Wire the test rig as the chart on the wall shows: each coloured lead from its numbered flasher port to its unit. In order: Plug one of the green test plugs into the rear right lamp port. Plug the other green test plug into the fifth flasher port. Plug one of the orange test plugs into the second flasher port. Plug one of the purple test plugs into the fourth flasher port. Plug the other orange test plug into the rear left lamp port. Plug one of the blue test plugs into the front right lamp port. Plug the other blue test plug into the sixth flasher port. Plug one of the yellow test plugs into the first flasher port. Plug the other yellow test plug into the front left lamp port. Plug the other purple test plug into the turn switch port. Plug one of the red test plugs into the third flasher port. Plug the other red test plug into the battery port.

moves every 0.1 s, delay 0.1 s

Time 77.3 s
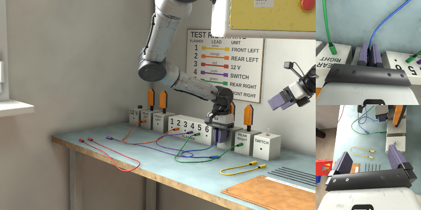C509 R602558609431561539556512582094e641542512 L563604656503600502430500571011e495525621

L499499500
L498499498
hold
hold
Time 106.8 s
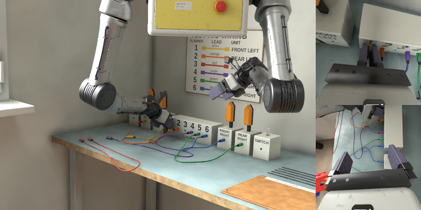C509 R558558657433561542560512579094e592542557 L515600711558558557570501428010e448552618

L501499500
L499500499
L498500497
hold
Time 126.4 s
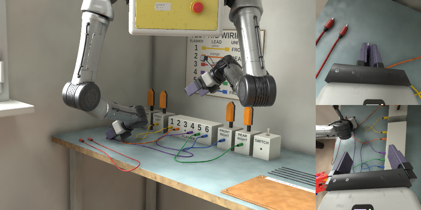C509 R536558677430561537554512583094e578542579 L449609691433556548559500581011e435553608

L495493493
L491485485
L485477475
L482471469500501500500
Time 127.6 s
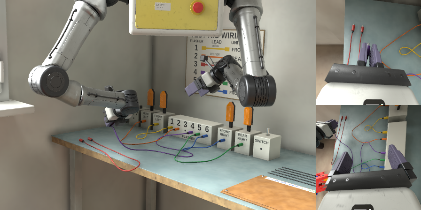C509 R536558677430561537554512583094e578542579 L453588664454556569583501555011e413538584

L550501476500517500500
L550500476500515499500
L550500476500514499500
L550500476500513500500
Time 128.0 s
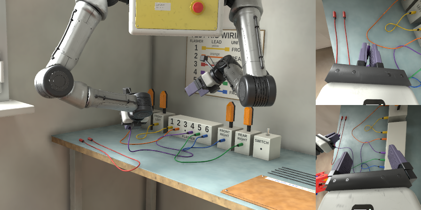C509 R536558677430561537554512583094e578542579 L475589654471556578594500534011e418539581

L550500476500513500500e520506496
L549500475500513500500e520506497
L549500476500513499500
L550500475500513499500
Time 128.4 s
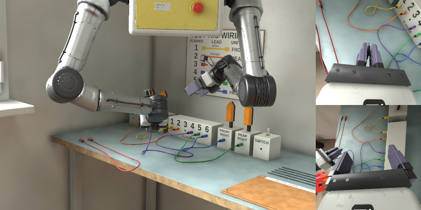C509 R536558677430561537554512583094e578542579 L496589644487556582599501516011e427541578

L550500475500514500500
L550500475500516500500
L548500477500518500500
L545500478500519499500
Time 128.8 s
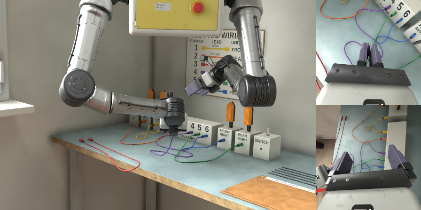C509 R536558677430561537554512583094e578542579 L518589633505556583600501494011e437543576

L538500482500519499500
L533501487500519500500
L532504499499518500500e507509517
L532506509499516500500
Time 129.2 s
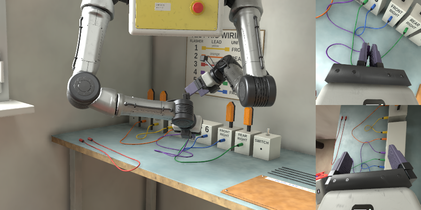C509 R536558677430561537554512583094e578542579 L534589626527556578594500467011e442545578

L521504510500510500500
hold
L500500499
hold
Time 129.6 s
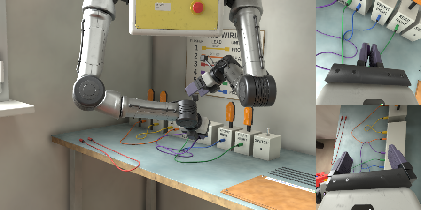C509 R536558677430561537554512583094e578542579 L541590629536556574590500456011e445548584

L500500501500500499500
hold
hold
hold
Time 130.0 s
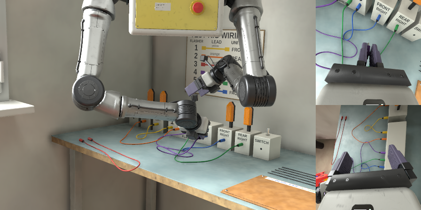C509 R536558677430561537554512583094e578542579 L541590629537556574590500456011e444548584

B498498497
B491492485
B480482467
L503500497 B470473451
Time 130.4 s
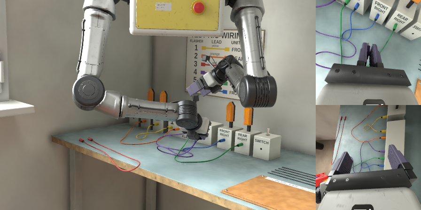C509 R540558675431561539556511582094e578542577 L543590627539556573588500453011e445548584

B465467442
B467466441
B473470449
B482478464
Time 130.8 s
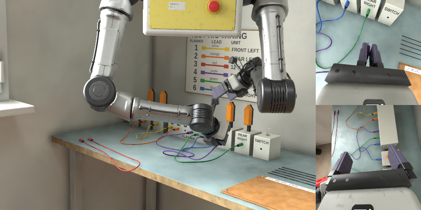C509 R564558654438561550569512571094e585542554 L560590607551556566579499439011e455548582

B492489483
hold
hold
hold
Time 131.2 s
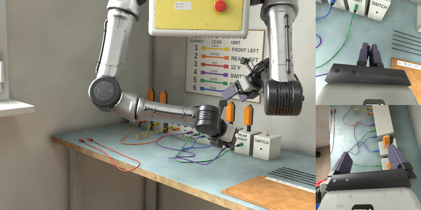C509 R570558649441561553572512568094e587542544 L563590602554556563577500436011e459548581

hold
hold
hold
hold
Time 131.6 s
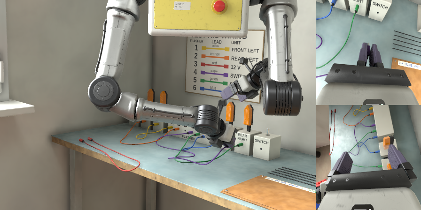C509 R570558649441561553572512568094e587542545 L563590602554556563577500436011e459548582

hold
L514505510500502500500
L528510521500505500500
L539513529500506500500
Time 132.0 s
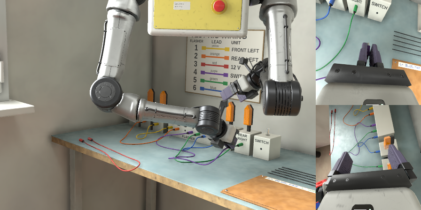C509 R570558649441561553572512568094e587542545 L567592605555556562575500434011e461549582

L541514531500506500500
L539513532500504500500
L536512531500503500500
L529509525
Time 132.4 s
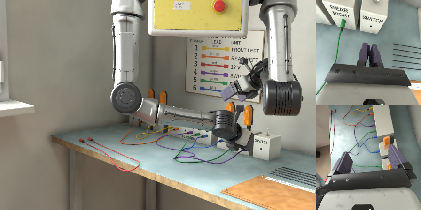C509 R570558649441561553572512568094e587542545 L584598618559555559571500429011e475553592

L521506518
L510503509
hold
hold
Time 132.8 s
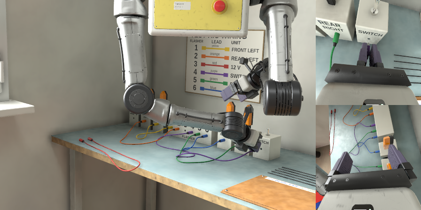C509 R570558649441561553572512568094e587542545 L591600625560556558570500428011e484554598

hold
L504501502
L507502505
L507501506
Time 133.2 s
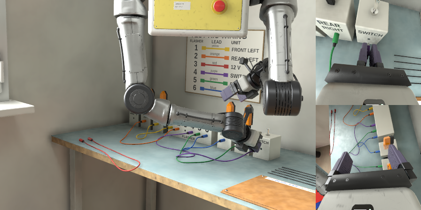C509 R570558649441561553572512568094e587542545 L592600625560555558570500428011e485554598

L504500505
L504500505
L505499505
L506498506
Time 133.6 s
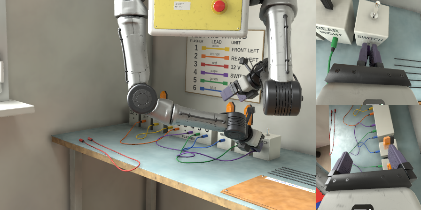C509 R570558649441561553572512568094e587542545 L594600627559556558570500428011e487554599

L508497507
L509497509
L511496510
hold
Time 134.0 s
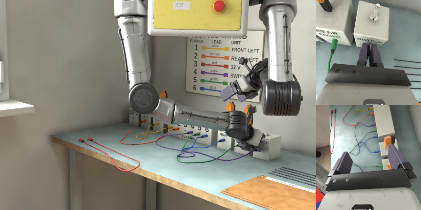C509 R570558649441561553572512568094e587542545 L595600628559557557570500428011e489554600

L508497508
hold
hold
L504498504
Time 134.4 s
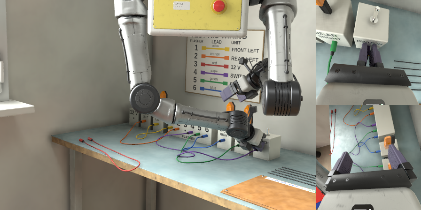C509 R570558649441561553572512568094e587542545 L595600629559557557570500428011e490554601

L501499501
L499500499
L498501498
hold
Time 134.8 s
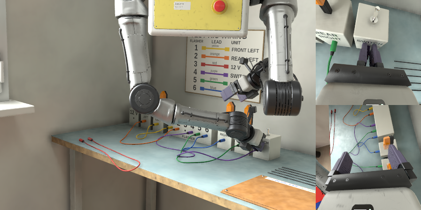C509 R570558649441561553572512568094e587542545 L595600629560556558570500428011e489554600

hold
L498501498499500501516
hold
hold
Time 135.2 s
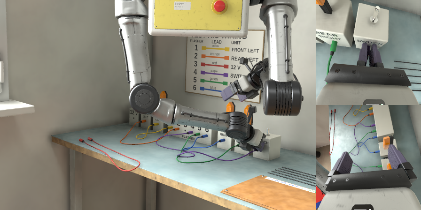C509 R570558649441561553572512568094e587542545 L595600629560556558570500428011e489554600

L498500498
hold
hold
L495494496
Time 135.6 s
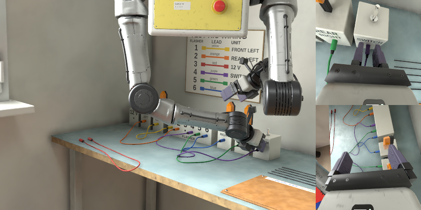C509 R570558649441561553572512568094e587542545 L595600628559556558570500428027e488554600

L486483489
L475476486500497500500
L467475489500491500500
L465480496500486501500
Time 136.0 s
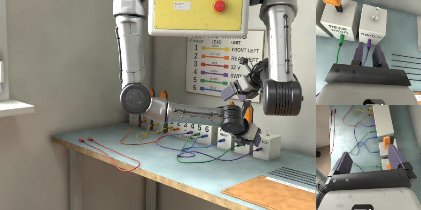C509 R570558649441561553572512568094e587542545 L587593624557556559572500431027e482554596

L466489503499483501500
L462496511499482501500
L455499516500483501500
L449501518500484500500
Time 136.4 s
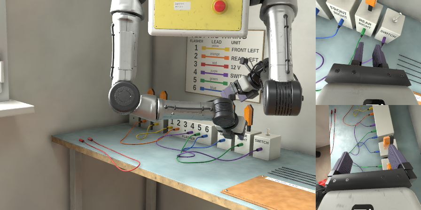C509 R570558649441561553572512568094e587542545 L571589626541558570586500450027e473552587

L447501518499486500500
L448501518499489500500
L448501518500490501500
L448501519500490501500
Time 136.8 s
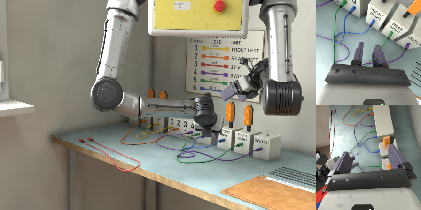C509 R570558649441561553572512568094e587542545 L549589633528559576594499466027e459549585

L449500518500491500500
L449500518500492500500
L449501518499492501500e463488509
L449501517499492501500
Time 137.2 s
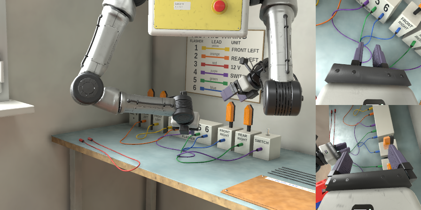C509 R570558649441561553572512568094e587542545 L527589641517560578598500478027e443545586

L449501518500493500500
L449501517500493500500
L449501517500493500500
L449500517499493500500
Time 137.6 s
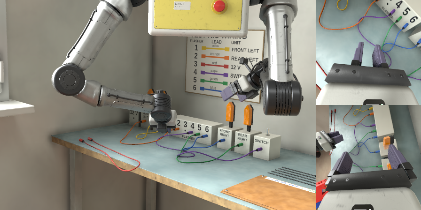C509 R570558649441561553572512568094e587542545 L505590648509560579599500489027e428538590

L449500517499493500500
L448501517500493501500
L449501517500493501500
L449501517499492500500
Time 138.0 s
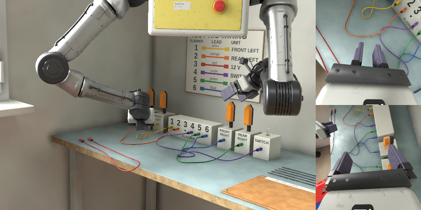C509 R570558649441561553572512568094e587542545 L483590655501561579600500499027e414529594

L449501517499491500500
L448501517499490500500
L448500517499490500500
L448500517499489501500
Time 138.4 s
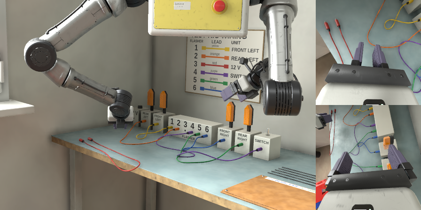C509 R570558649441561553572512568094e587542545 L461590662491562578599499512027e403518599

L448501517499487501500
L451501515499485500500
L457501513499483500500
L464502510499482500500e496496507
